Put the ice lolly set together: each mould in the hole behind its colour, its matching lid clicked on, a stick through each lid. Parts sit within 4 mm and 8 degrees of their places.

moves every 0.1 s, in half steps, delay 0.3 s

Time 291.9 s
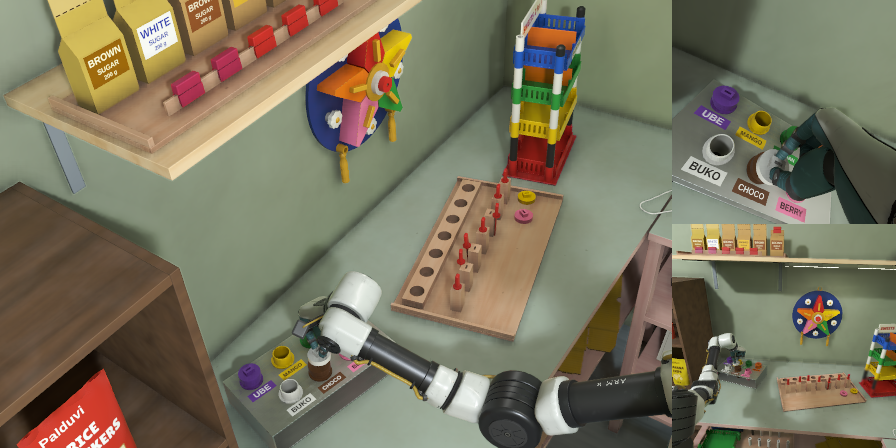C540 R457778486493600495440500580002t515534624i516558625m507545563r490543556l478542551e540753427

R484508485
R499500496501500502500
hold
Rt502512496
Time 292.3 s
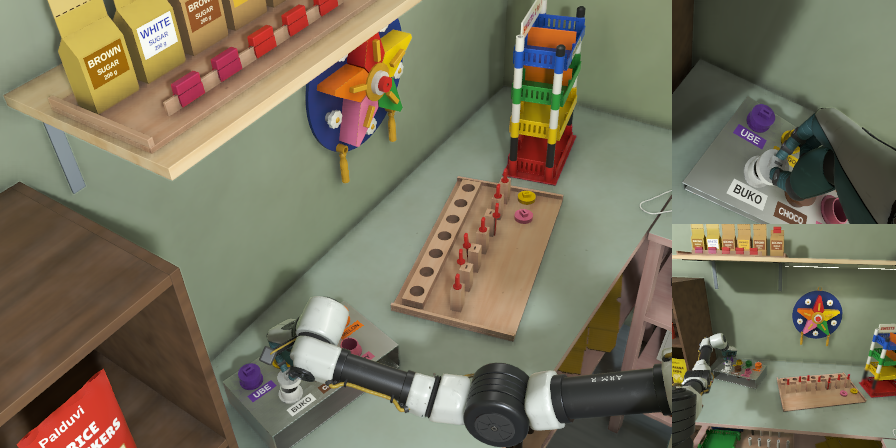C540 R445782477494600494437501578002t515534624i516558625m507545563r490543556l478542551e534744424

R501502497
R504512499503500501500
R504516499
R502514499
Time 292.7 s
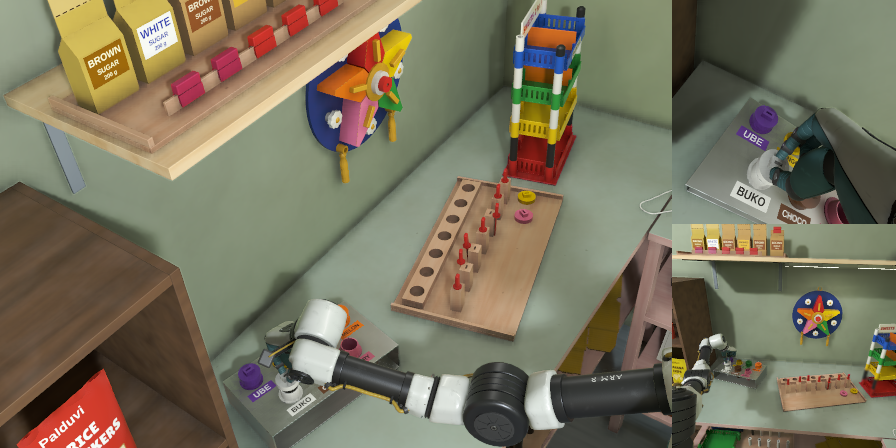C540 R444783477493600494437500578002t515534624i516558625m507545563r490543556l478542551e534744424

R502510499
R501510497
R501508497
hold
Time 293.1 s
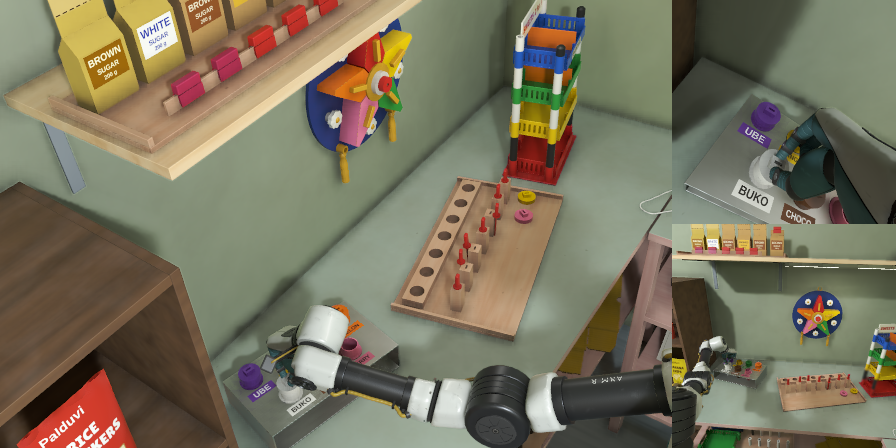C540 R444786477493600495437499578002t516534624i516558625m507545563r490543556l478542551e534745423

hold
hold
hold
hold
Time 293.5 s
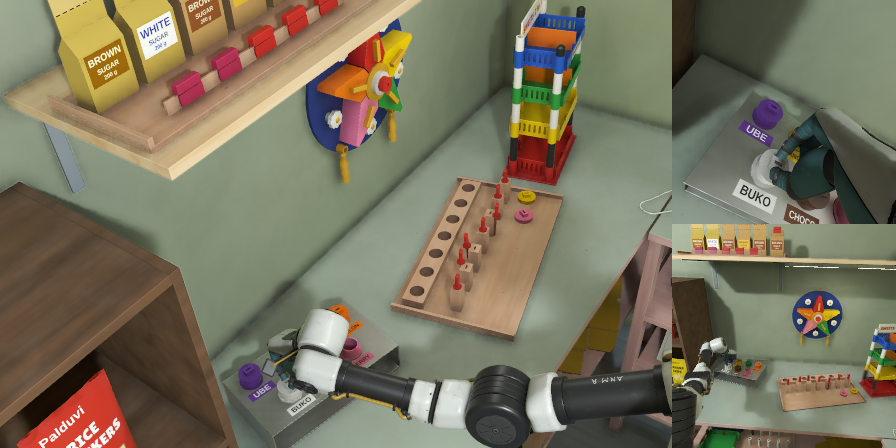C540 R444788477492600496437499578002t516534624i516558625m507545563r490543556l478542551e535745423

R503502497
R501508497
R501512497
R503516497
R503522497
R501524497
R503530497
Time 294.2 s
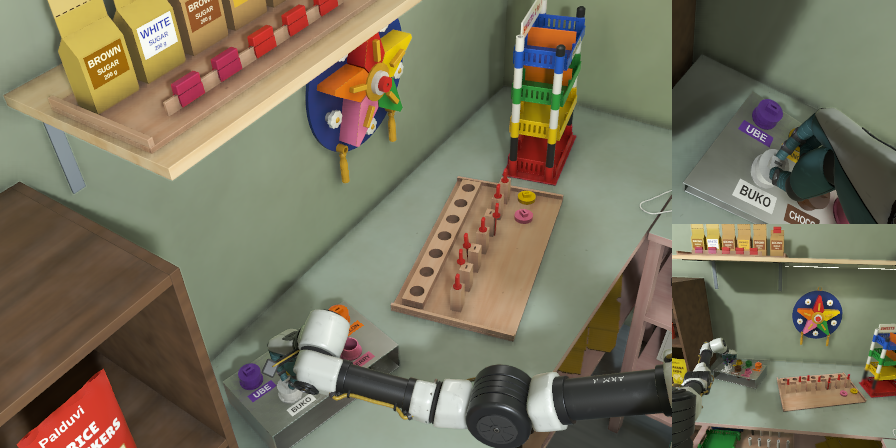C540 R444788477492600496437498578002t516534624i516557625m507545563r490543556l478542551e535745424

R503534497
R503540497
R503544497
R496502501500500500500
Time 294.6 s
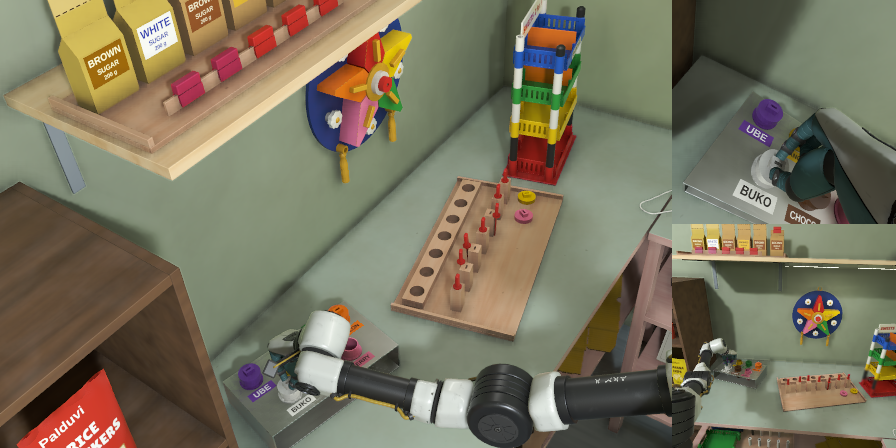C540 R444789477491600496437497578002t516534624i516557625m507545563r490543556l478542551e534745424

hold
hold
hold
hold
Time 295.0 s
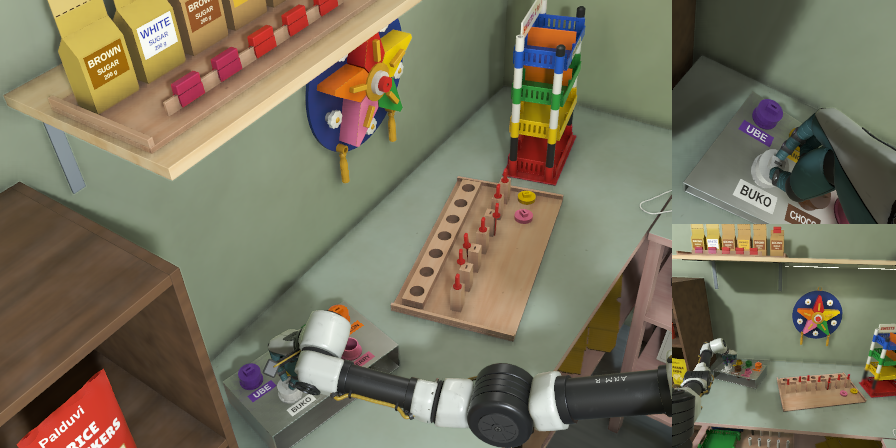C540 R444788478491600496437498578003t516533624i516557625m507545563r490543556l478542551e534745424

hold
R499500498t501510497i501493497
R499498498t500504499i500498499
R499496498t500499500i500501500
R499490498t500497500i500503500
R499472498t500496500i500505500
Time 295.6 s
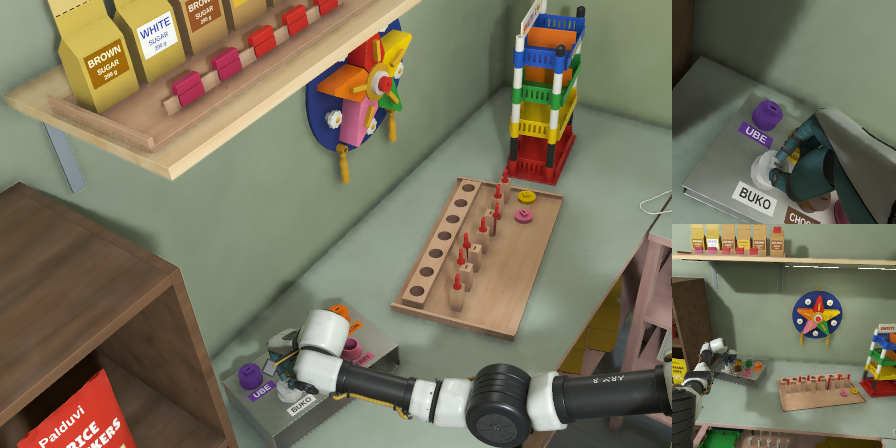C540 R444788478491600496437498578003t516532624i517556625m507545563r490543556l478542551e534745424

R504450500
R532442516500504500500i499505500m500500501r500499501l500500501
R563450537501508497500t500501500i499504500m500500502r500498504l501498503
R581466553501510497500t500501500m500499507l501498506
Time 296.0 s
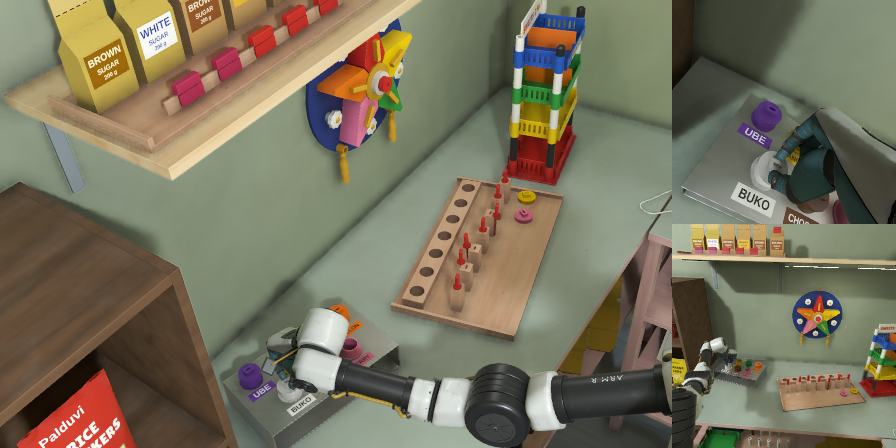C540 R443787478491600496437498578008t515529624i516559625m507545563r490543556l478542551e534745424

R585480558499510498500m500499505r500499507l500499503
R589490561499512498500m500498505l501498503
R589492561501512497500i500501500m500499504r500499504l501498503
R589494561501510497500r500500502
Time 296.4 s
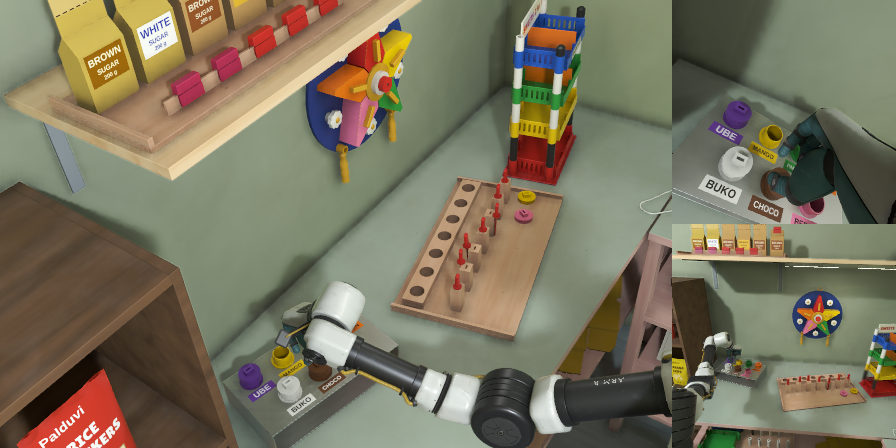C540 R454777485492600497441497581011t516528624i516564625m507544566r490541559l478541554e538751426

R588496559501510497500r500500502
R588500559499512496500m499501502l500500501
R588502559499512496500
R589500561501510497500l500501501
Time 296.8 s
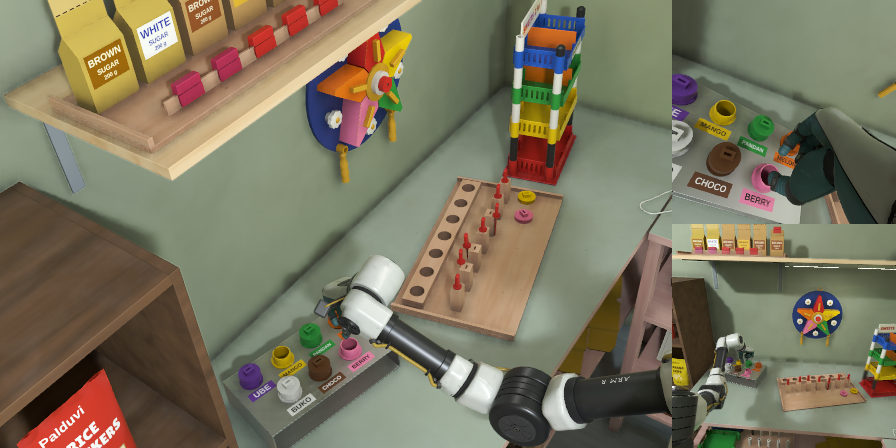C540 R473776499492600498448498585011t516528624i516566625m507542572r490540565l479538558e547759433

R589502561501510497500
R588504559501510497500
R588504559501510497500
R588504559499512498500
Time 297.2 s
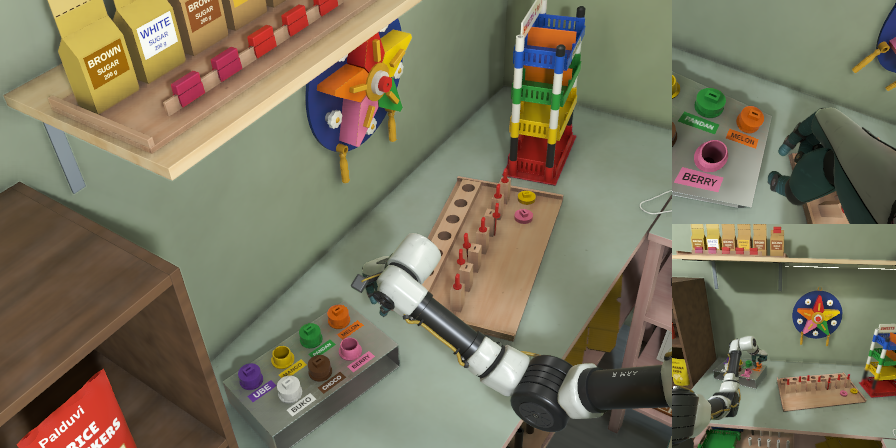C540 R492777513494600498455499589011t516528624i516566625m506543574r490540566l479539559e559765443

R588506559499512498500
R588508559501510497500
R588508559502510499500
R588508559502512499500
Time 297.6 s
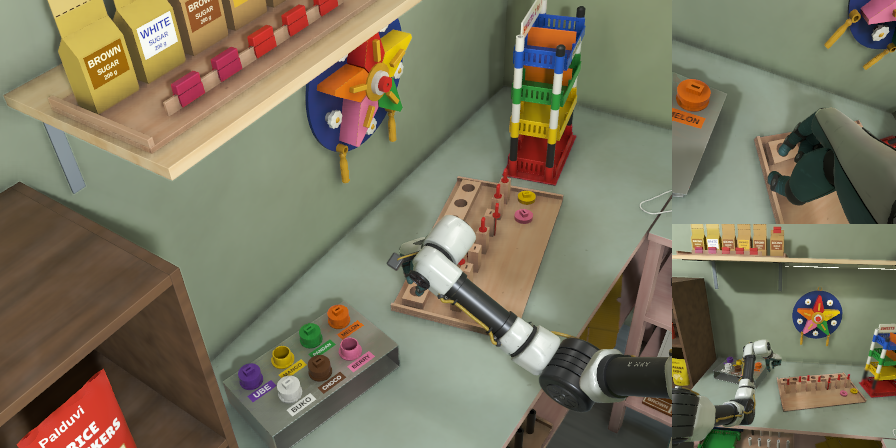C540 R511778526496600498462500592011t516528624i516566625m506543574r490540566l479539560e573767454

R587510557501512497500
R585512558501510497500
R588514559499510498500
R588516559499510498500
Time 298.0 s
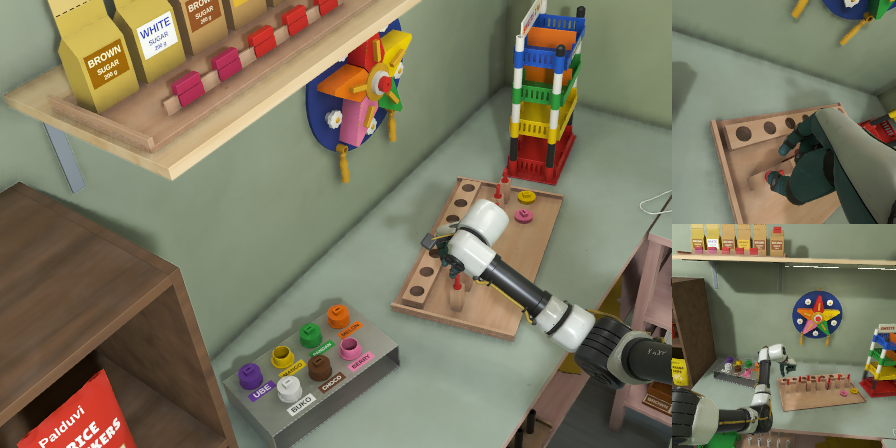C540 R530781539496600499469500595011t516528624i516566625m506543574r490540566l479539560e590766463

R585516558501512497500
R585518558501512497500
R585520556502510499500
R587526557502510499500
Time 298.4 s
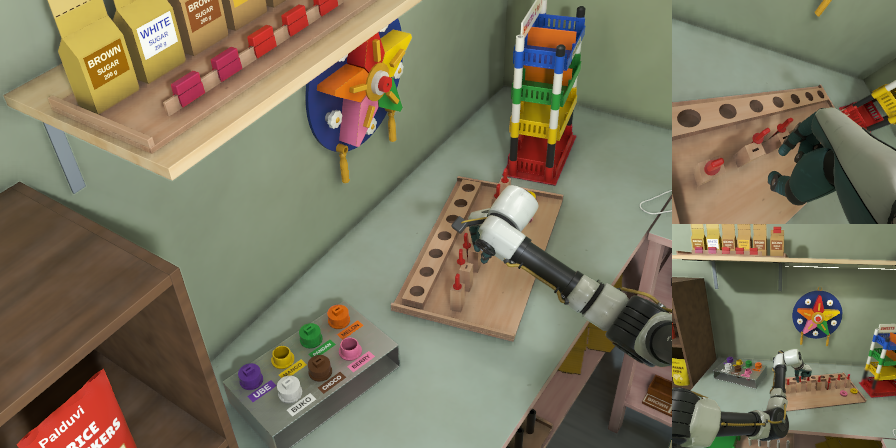C540 R548785552498600499477501597011t516528624i516566625m506543574r490540566l479539560e605761470

R582532555501512497500
R573544548501512497500
R559552538501510497500
R533534520
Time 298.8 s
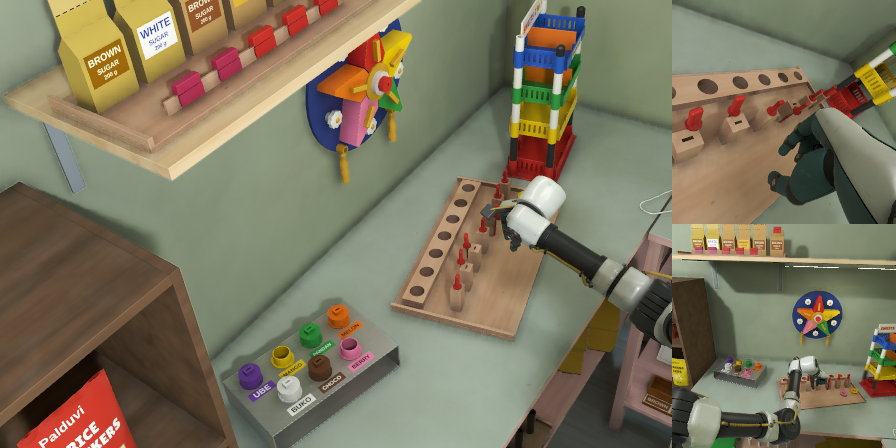C540 R567790565499600500485500599011t516528624i516566625m506543574r490540566l479539560e614755473

hold
hold
hold
hold
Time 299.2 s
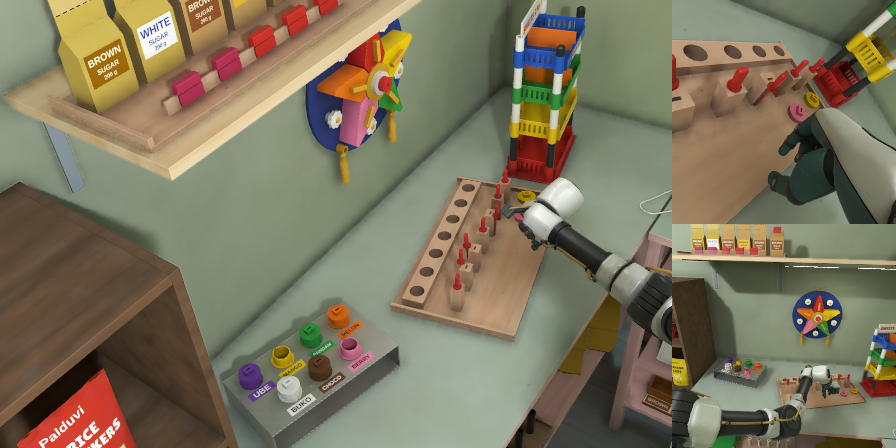C540 R579800574500600499491501600011t515528624i516566625m506543574r490540566l479539560e612754474

hold
B502497500
B507489498
B515478496
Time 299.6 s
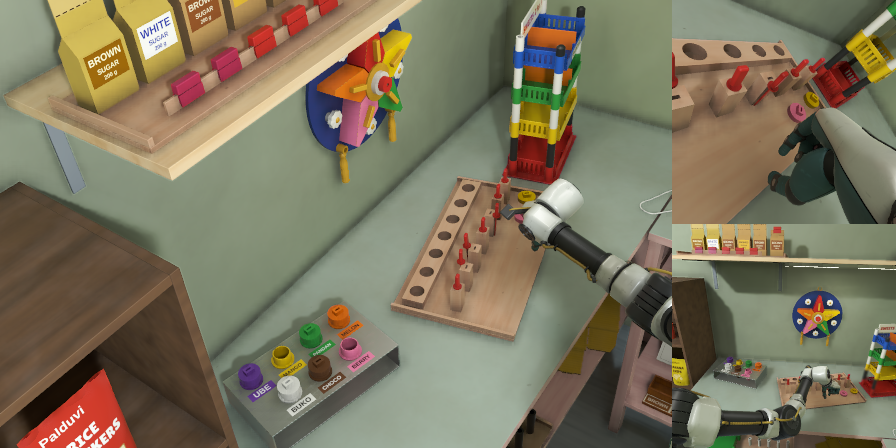C540 R579800574501600500491500600011t515528624i516566625m506543574r490540566l479539560e612754474

B523467495
B529458494
B533452493
B535449493
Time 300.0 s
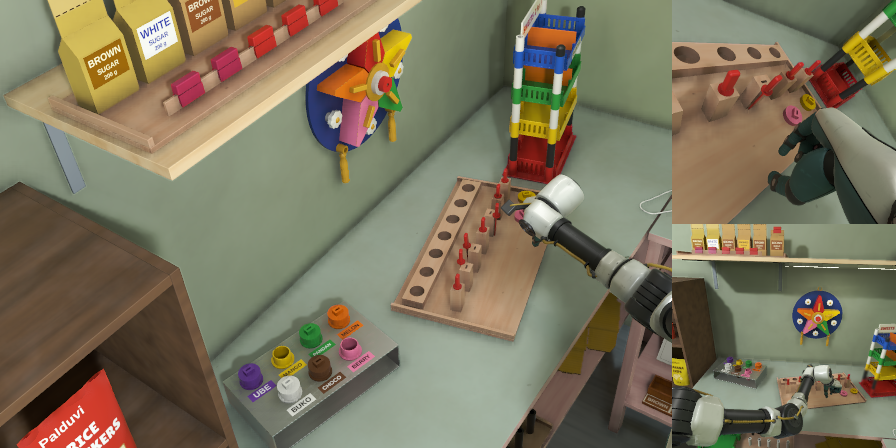C540 R580799578500600500492500600011t515528624i516566625m506543574r490540566l479539560e612754480

B535450493
R500492494 B531454493
B526461494
B520470495
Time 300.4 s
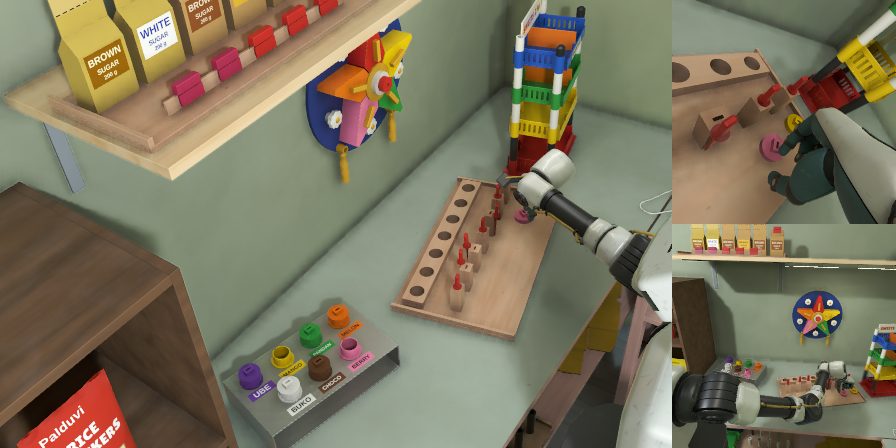C540 R582800604500600500494500600011t515528624i516566625m506543574r490540566l479539560e612754503

B513481497
B506492499
hold
hold
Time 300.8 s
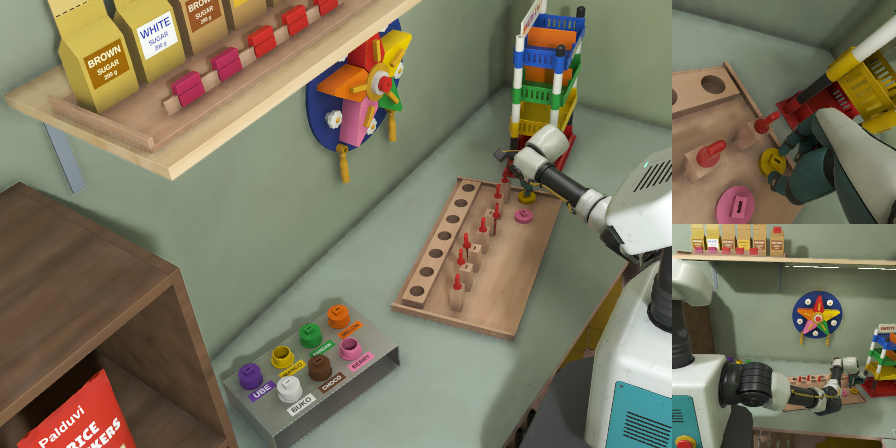C540 R585801626501600499496501600011t515528624i516566625m506543574r490540566l479539560e614754524

hold
hold
hold
hold
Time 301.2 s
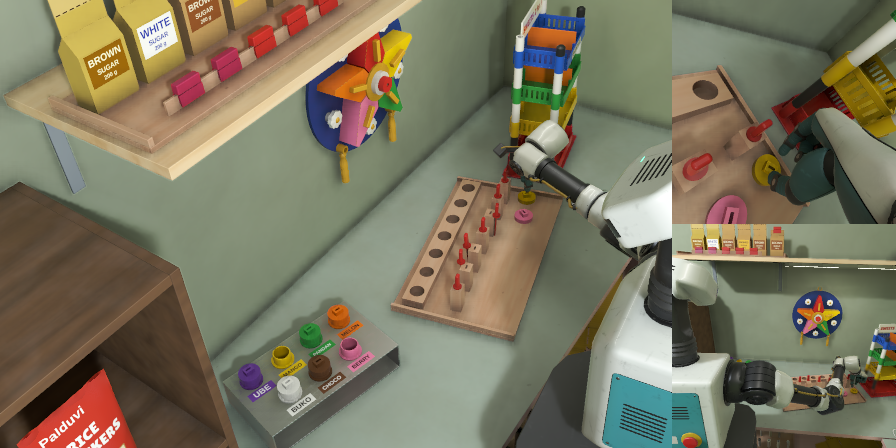C540 R585799627501600500496500600011t515528624i516566625m506543574r490540566l479539560e615754526

hold
hold
R507508495
R511524496501500502500
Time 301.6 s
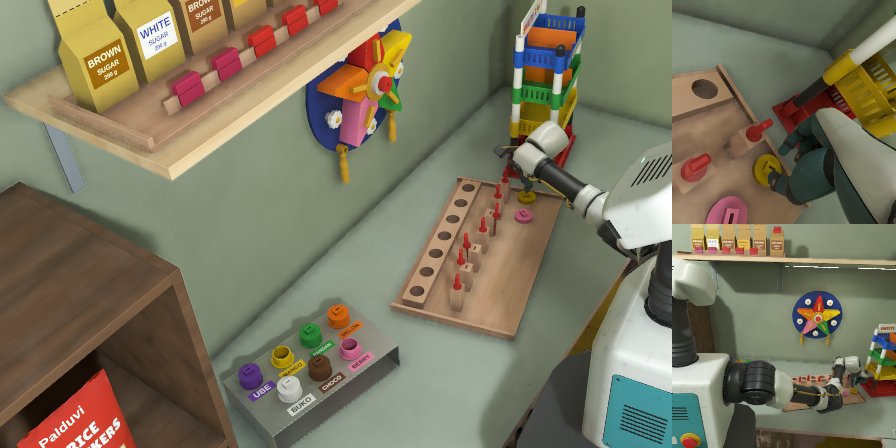C540 R585800628500600499496501600011t515528624i516566625m506543574r490540566l479539560e613754526

R509528497
R505520496
R500512496
R500508496
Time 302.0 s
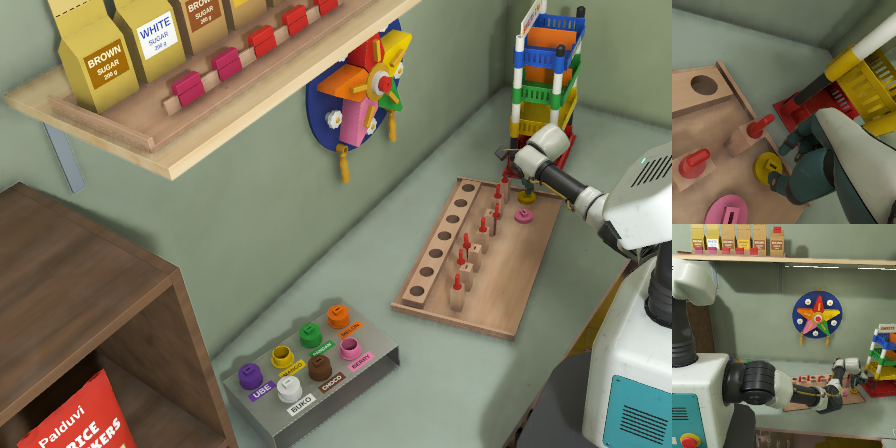C540 R586803627500600500496500600011t515528624i516566625m506543574r490540566l479539560e614755526

hold
hold
hold
hold
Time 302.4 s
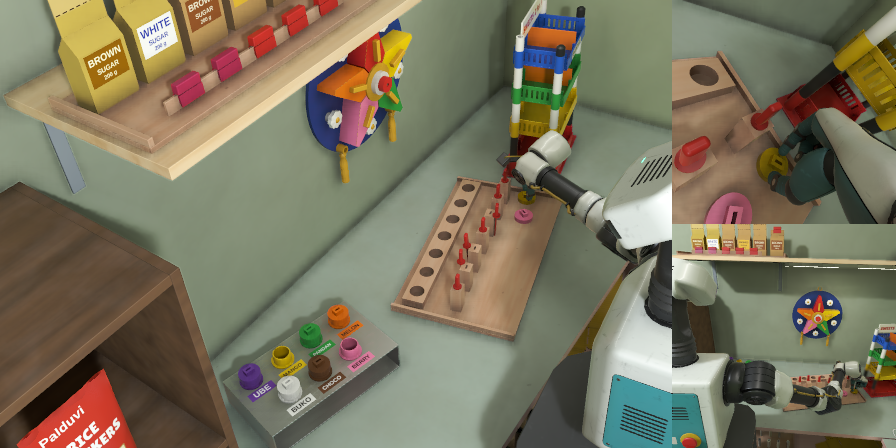C540 R587807627500600500496500600011t515528624i516566625m506543574r490540566l479539560e613756525

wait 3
Rt500504500i500497500
hold
hold
Rt500503500i500497500
Rt500503500i500497500
Ri500497500
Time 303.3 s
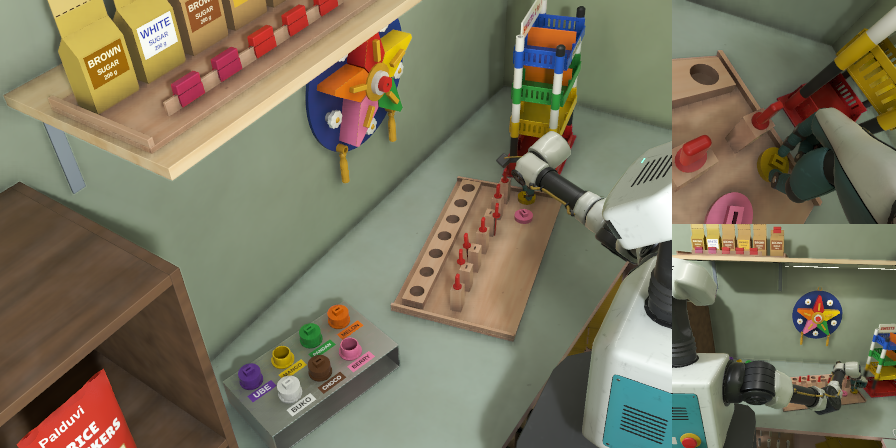C540 R587807627500600500496500600007t516532624i516564625m506543574r490540566l479539560e612756525

Rt499503500i500496500
Rt499499500i499500500
Rt500504499i500496499r500500499
Rt501509497i501492497m500500497r500500497l500500497
Rt502512496i502489496l501500497
Rm500500497r500500497
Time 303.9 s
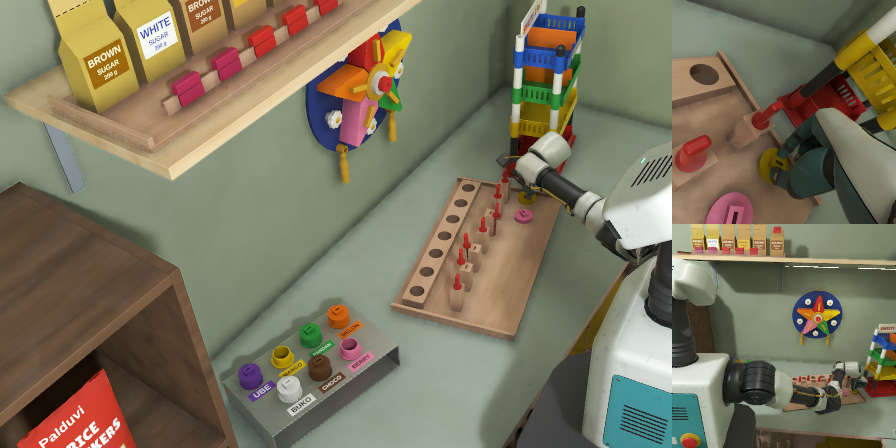C540 R587807627500600500496500600003t515534624i516561626m506543574r490540566l479539560e612756525

Rt501512496i502489496m500500497r500500497l501501498
Rm500500497l501501498
Rm500500497r500500497l500500498
Rm500500497l500500498
